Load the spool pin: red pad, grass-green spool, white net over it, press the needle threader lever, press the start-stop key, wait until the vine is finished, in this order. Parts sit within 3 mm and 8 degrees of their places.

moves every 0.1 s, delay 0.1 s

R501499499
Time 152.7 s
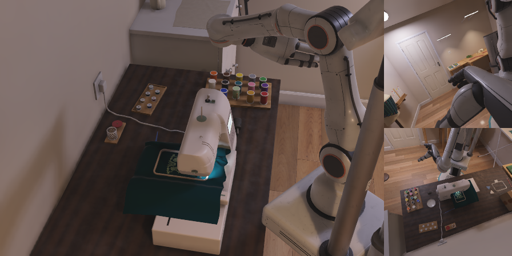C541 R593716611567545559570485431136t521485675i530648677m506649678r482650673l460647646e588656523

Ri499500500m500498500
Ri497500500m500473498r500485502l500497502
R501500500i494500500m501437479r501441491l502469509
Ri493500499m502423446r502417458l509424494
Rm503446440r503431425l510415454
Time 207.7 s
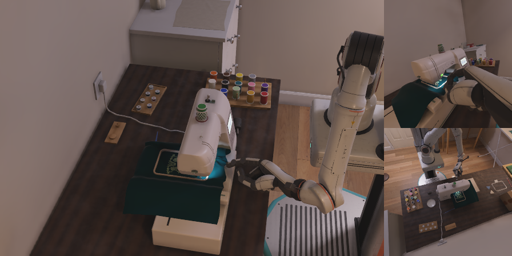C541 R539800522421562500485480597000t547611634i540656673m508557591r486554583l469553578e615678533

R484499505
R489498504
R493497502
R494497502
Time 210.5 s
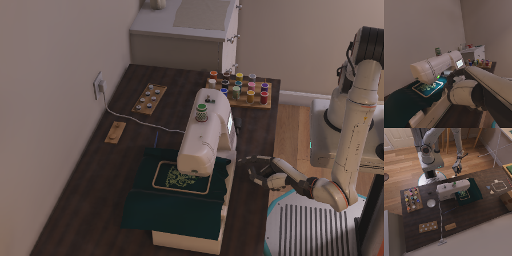C541 R550794519421562500484480597000t547611634i541657672m508557591r486554583l469553578e622674534

R521485493
R514490495
R506495498
hold
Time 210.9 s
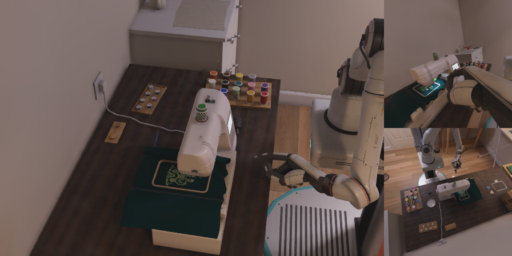C541 R560788516421562500484480597000t547611634i541657672m508557591r486554583l469553578e629670537

hold
hold
hold
hold
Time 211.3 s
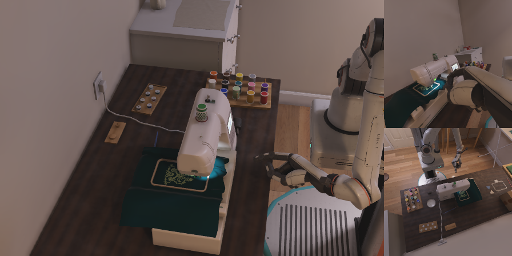C541 R561788516421562500484480597000t547611634i541657672m508557591r486554583l469553578e629670537

hold
Ri499499500
Rt499491511i498498501m500498506r500499501
Rt495461534i494497503m500500532r500493515l501498505
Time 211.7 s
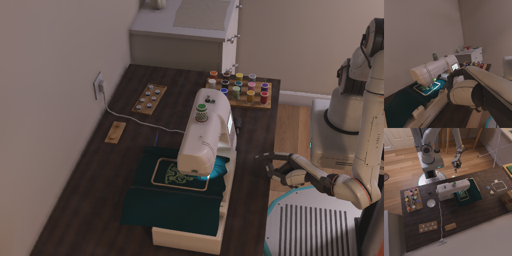C541 R561788516421562500484480597000t547611634i541656672m508557591r486554583l469553578e629670537

Rt487422544i491495504m499536574r498513564l502496536
Rt481393528i491494503m498582576r496565586l497527570
Rt481424510i495495502m498579548r496598565l490583564
Rt487450496m499548512r498581523l489588531
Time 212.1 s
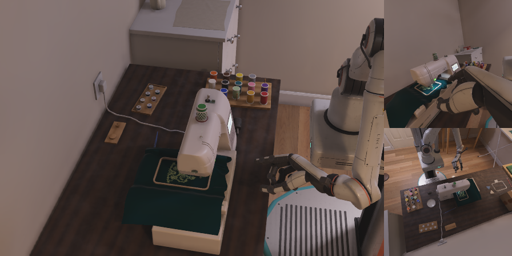C541 R561788516421562500484480597065t535534680i532651676m507591666r484567650l470550619e629670537

Rt494480495m500523500r501533501l496562496
Rr500512498l501519493
Rt499496499l501510495
hold
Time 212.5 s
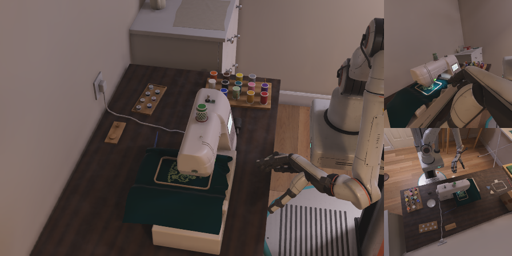C541 R561788516421562500484480597136t522486675i530649677m506647678r482645674l460642649e629670537

Rm500501500
hold
hold
hold
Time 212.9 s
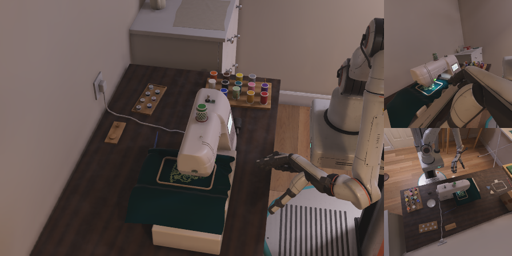C541 R561788516421562500484480597136t521484675i530649677m506649678r482650673l460647646e629670537

hold
hold
hold
hold
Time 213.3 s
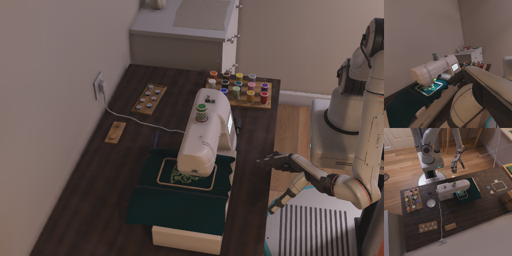C541 R561788516421562500484480597136t521484675i530649677m506649678r482650673l460647646e629670537

hold
hold
hold
hold
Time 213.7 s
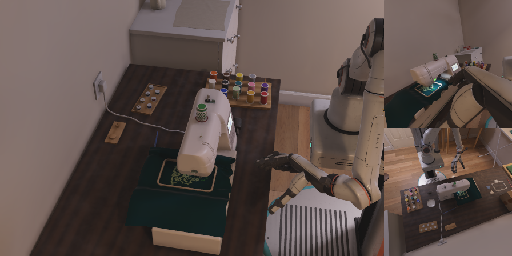C541 R561788516421562500484480597136t521484675i530649677m506649678r482650673l460647646e629670537

hold
hold
hold
hold
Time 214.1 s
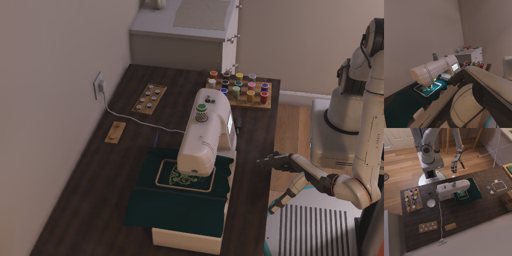C541 R561788516421562500484480597136t521484675i530649677m506649678r482650673l460647646e629670537

hold
hold
hold
hold
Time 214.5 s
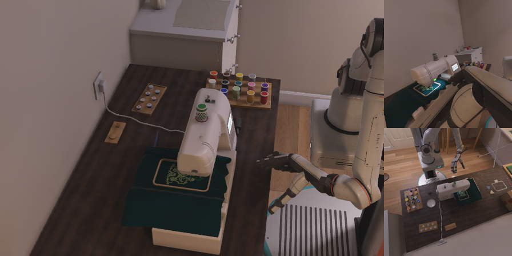C541 R561788516421562500484480597136t521484675i530649677m506649678r482650673l460647646e629670537

hold
hold
hold
hold
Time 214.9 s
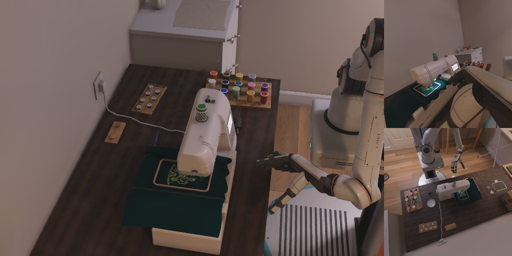C541 R561788516421562500484480597136t521484675i530649677m506649678r482650673l460647646e629670537

hold
hold
hold
hold
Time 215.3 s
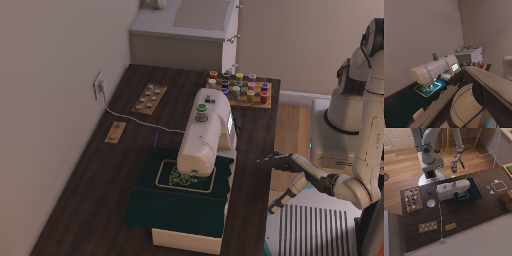C541 R561788516421562500484480597136t521484675i530649677m506649678r482650673l460647646e629670537

hold
hold
hold
hold
